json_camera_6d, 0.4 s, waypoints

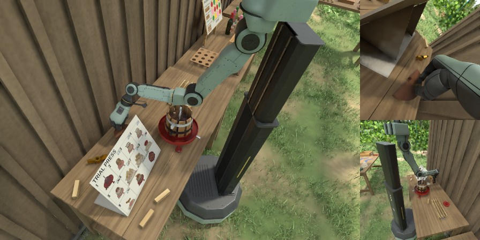R -361 40 1333, -25 53 81, -49 65 -57, 0, tips 19 42 148, 22 69 150, 8 53 81, -13 49 72. Base. Camera 1158, 8 -65 -75
{"arm": {"position": [-0.361, 0.040, 1.333], "rotation": [0.833, 0.544, -0.098, -0.494, 0.654, -0.573], "gripper": 0.000, "thumb": [0.019, 0.042, 0.148], "index": [0.022, 0.069, 0.150], "middle": [0.008, 0.053, 0.081], "ring": [-0.013, 0.049, 0.072]}, "base": [0.000, 0.000, 0.000]}

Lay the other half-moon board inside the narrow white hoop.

{"arm": {"position": [-0.355, 0.002, 1.274], "rotation": [0.674, 0.697, -0.245, -0.709, 0.517, -0.480], "gripper": 0.000, "thumb": [0.021, 0.054, 0.145], "index": [0.024, 0.055, 0.145], "middle": [0.008, 0.053, 0.077], "ring": [-0.013, 0.051, 0.068]}, "base": [0.000, 0.000, 0.000]}
